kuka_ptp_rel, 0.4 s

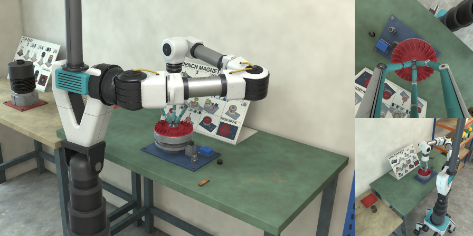R joints 97 58 -81 130 -81 98 165, 344 -170 132, 0 0 -100, 3 100 0, 15, tips 0 -14 199, 12 7 199, -11 8 199. Torso joints 314. Base. Camera -994 -1008 791, 79 48 -38, 53 -85 1

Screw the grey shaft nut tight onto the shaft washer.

PTP_REL {A1 -0.21, A2 -0.38, A3 0.36, A4 0.17, A5 -0.25, A6 0.42, A7 -5.91}
GRIP(0.5)
SET_thumb({thumb_x 0.0, thumb_y -8.2, thumb_z 3.1})
SET_index({index_x 13.3, index_y 5.3, index_z 5.2})
SET_middle({middle_x -12.0, middle_y 8.2, middle_z 5.1})
